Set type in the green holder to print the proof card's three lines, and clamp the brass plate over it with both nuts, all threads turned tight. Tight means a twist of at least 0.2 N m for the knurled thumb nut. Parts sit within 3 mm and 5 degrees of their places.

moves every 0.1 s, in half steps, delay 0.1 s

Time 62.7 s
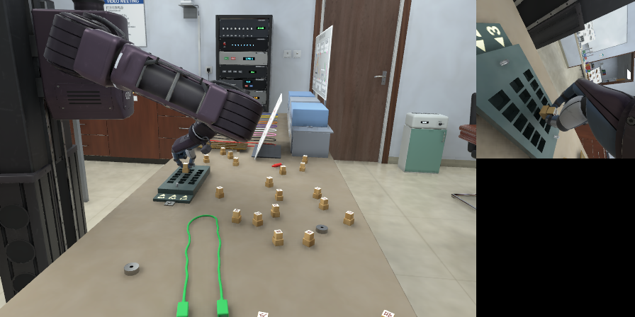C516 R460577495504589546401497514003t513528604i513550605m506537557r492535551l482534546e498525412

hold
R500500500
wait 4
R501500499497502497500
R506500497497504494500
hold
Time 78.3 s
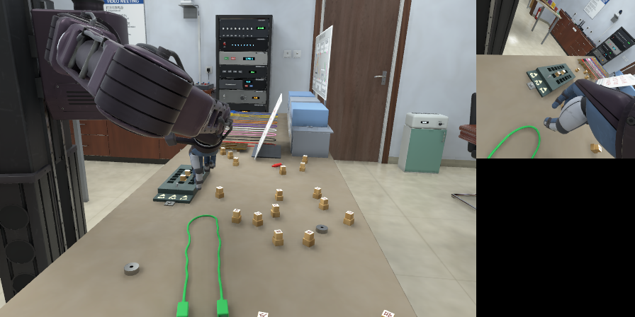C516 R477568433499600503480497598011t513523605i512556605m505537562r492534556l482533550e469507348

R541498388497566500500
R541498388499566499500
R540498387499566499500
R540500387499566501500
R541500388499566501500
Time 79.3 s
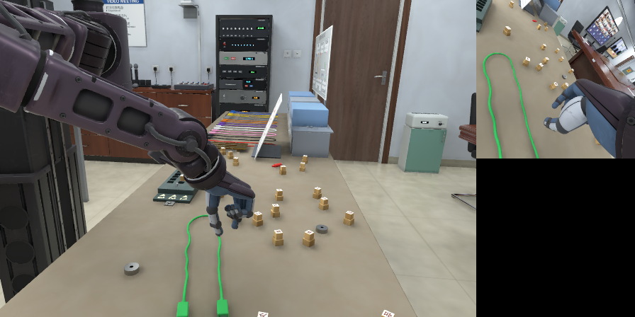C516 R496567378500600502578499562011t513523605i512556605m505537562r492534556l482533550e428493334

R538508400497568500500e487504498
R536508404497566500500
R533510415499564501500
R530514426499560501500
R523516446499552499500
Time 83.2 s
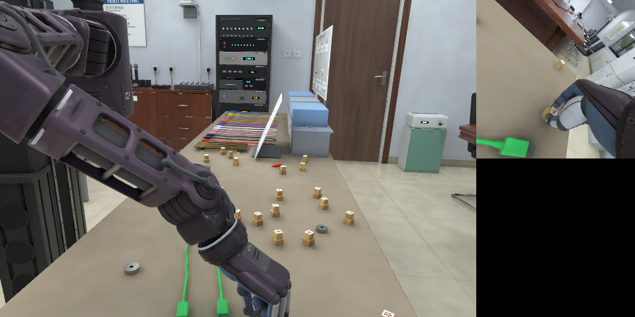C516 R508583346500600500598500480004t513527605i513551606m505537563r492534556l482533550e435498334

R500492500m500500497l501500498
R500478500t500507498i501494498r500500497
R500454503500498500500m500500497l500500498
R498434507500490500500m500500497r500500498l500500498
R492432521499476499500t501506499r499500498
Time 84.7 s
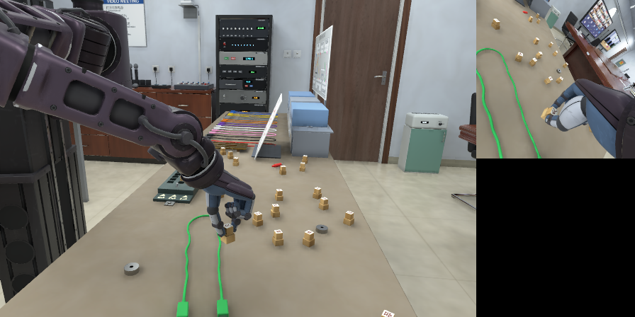C516 R494566380501600500577500563003t513527605i513550605m505537557r491535550l482534546e427492334

R453496617501434501500
R453498617500434500500
R453498614500436500500
R454498613501436501500
R453498614501434501500
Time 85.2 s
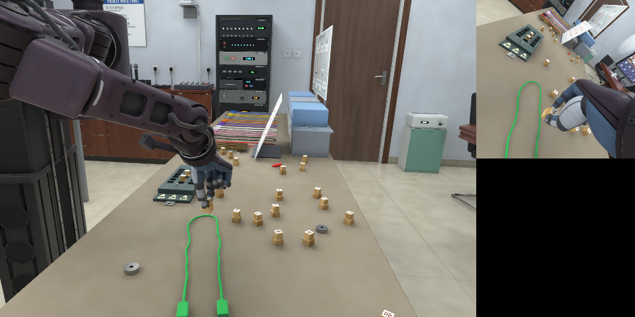C516 R483565407501600500534500594003t513527605i513550605m505537557r491535550l482534546e441497335

R453500614501436501500e616540546
R453500614501436499500e625538564
R454500613500436500500
R453500614501434501500
R454502613501434501500
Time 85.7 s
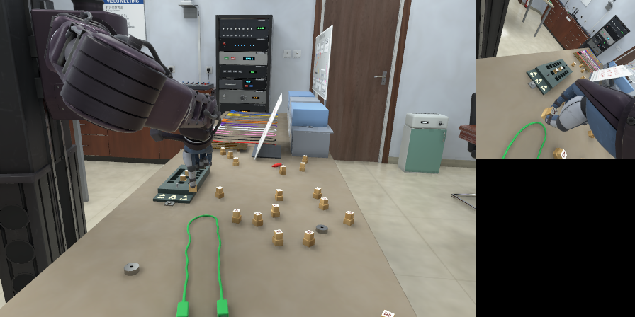C516 R473565433500600501481499598003t513527605i513550605m505537557r491535550l482534546e469507347

R453502611501434501500
R452504610500436500500
R452504610500436500500e581518659
R453506609501434501500
R455508607501432501500
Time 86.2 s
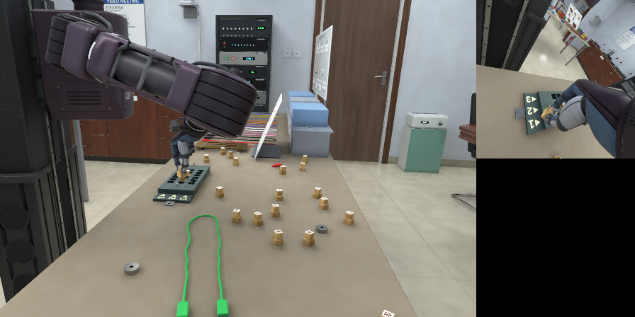C516 R462566460499600500433499575003t513527605i513550605m505537557r491535550l482534546e494515380

R458512599501430501500
R461516590503430500500
R469522572503438500500
R480534546501454499500
R489538521500472500500
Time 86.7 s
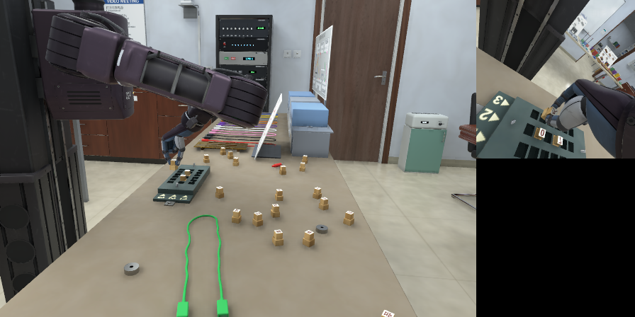C516 R453570482497600500404497527003t513527605i513550605m505537557r491535550l482534546e500519417

R495536507
R499524501
R500514500501500499500
hold
hold
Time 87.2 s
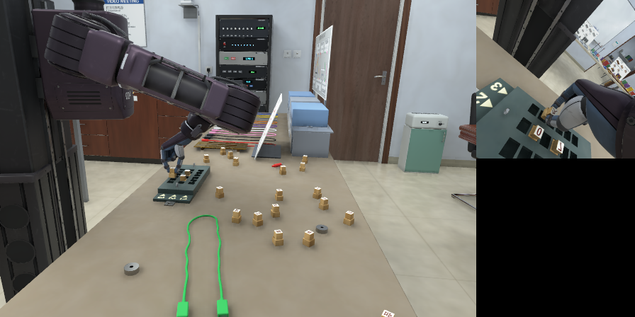C516 R452577485497600500401497515003t513527605i513550605m505537557r491535550l482534546e497523423

hold
hold
hold
R497498500
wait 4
R500502500
hold
hold
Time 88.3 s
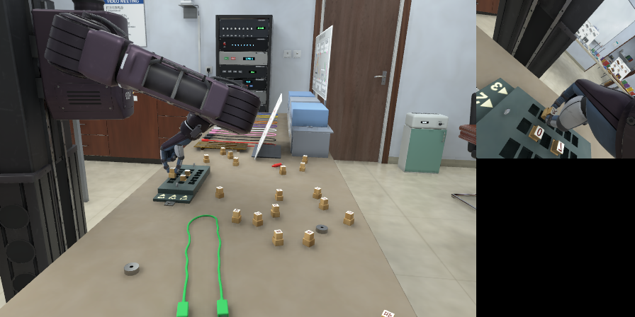C516 R452576485498600500401498515003t513527605i513550605m505537557r491535550l482534546e497523422

hold
R499500501499500499500
R497502500499498496500
R497504497498498491500
R497506497
R499506499
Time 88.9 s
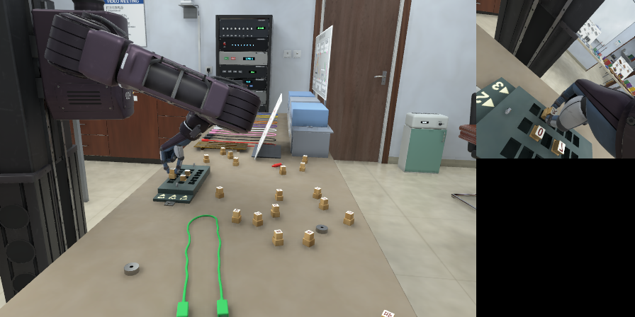C516 R451577484500600500401500514003t513527605i513550605m505537557r491535550l482534546e497523423

R500508500
R500510500
R500512500
R499512501
R499512501
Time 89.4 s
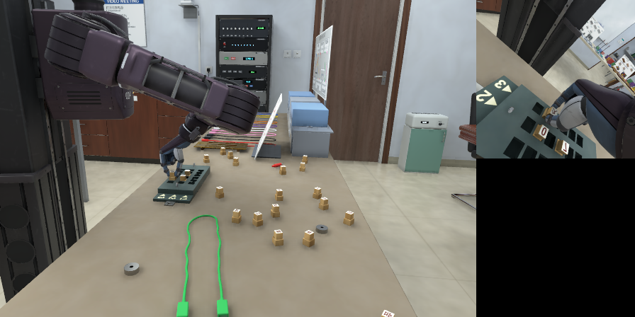C516 R452579484501600499401502514003t513527605i513550605m505537557r491535550l482534546e497524423

R499510501
hold
hold
Rt501507498i500496499
hold
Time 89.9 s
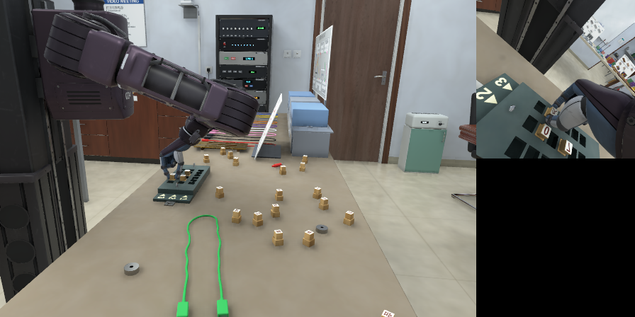C516 R452581484501600499401501514003t513527605i513550605m505537557r491535550l482534546e497525423

hold
Rt500503499i500498499
Rt500499500i500499500
Rt500497500i500502500
Rt500496500i500504500
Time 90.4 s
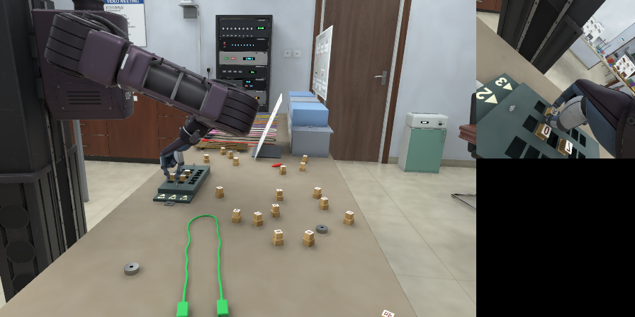C516 R452581484501600499401501514004t512527604i513550605m505537557r491535550l482534546e497525423

Rt500496500
hold
Rt500498500i499503500
Ri499503500
R499492501
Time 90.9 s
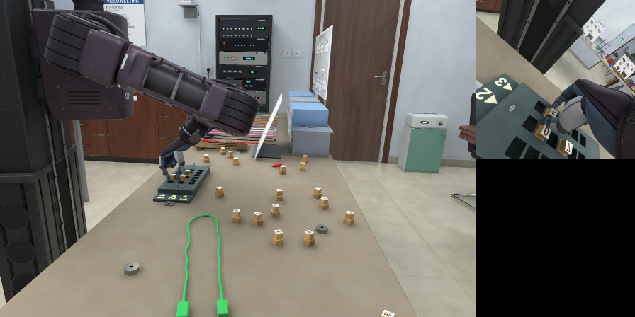C516 R452581484501600499401502514009t512523604i513554605m505537557r491535550l482534546e497525423

R500474500t500498500e508478503
R504452502500512500500
R514436501500536500500t501500500m500500502r500500502l500499502
R527432497500558500500t500501500m500501503r500499503
R541432495500572500500r500498503l501499503
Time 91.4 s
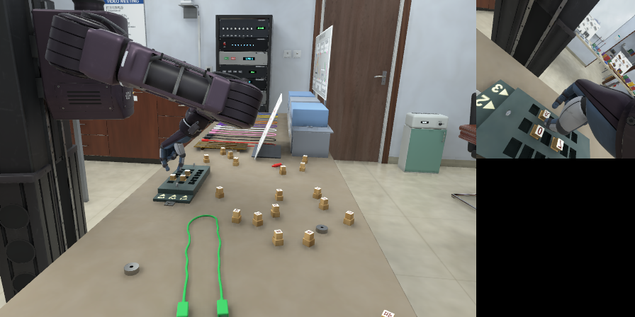C516 R453573484502600499403502523012t512522604i512556605m505537557r491535551l482534546e499520421

R551438494500576500500m500500502r500499503
R558442492501576501500m500500502
R564448490501578501500l500500501
R570454487500578500500m500500502l500500501
R573460484500578500500l500500501e497464435
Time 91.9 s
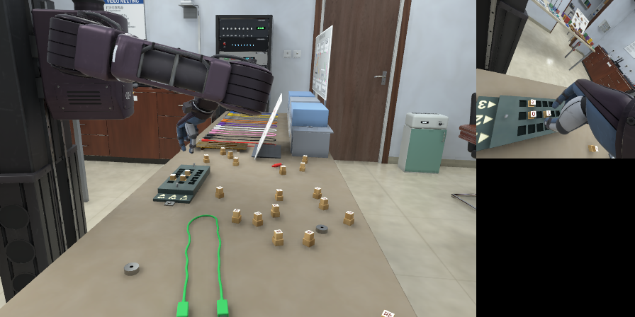C516 R465559482501600499434501575011t512523604i512556605m505537560r492533555l482533549e502511404

R576464485500578500500r500500501
R576468482500578500500
R579474479500576500500m500500501
R582482476500578500500
R583488475500578500500
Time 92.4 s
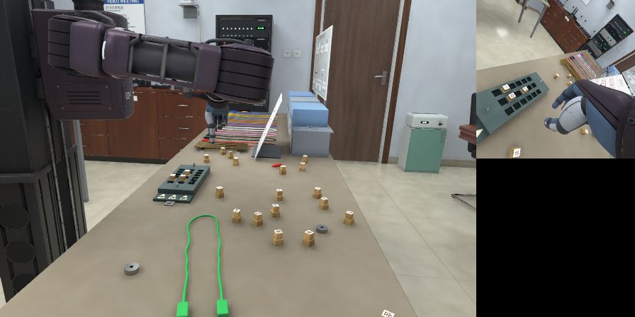C516 R483550477500600499491501600011t512523604i512556605m506537562r492533556l482533550e500505390

R583494475500578500500
R585502474499578499500
R585510474499576499500
R583518472499576499500
R583530469499576499500e500506503
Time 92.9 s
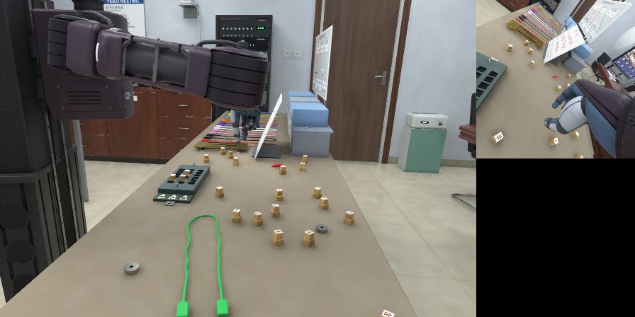C516 R504549471499600500552501585011t512523604i512556605m506537562r492533556l482533550e498506383

R583542469499576499500e505490509
R579556471499574499500e511480520
R569570474499570499500e513484529
R552580479499560499500e513498537
R533580486499548499500e510510537
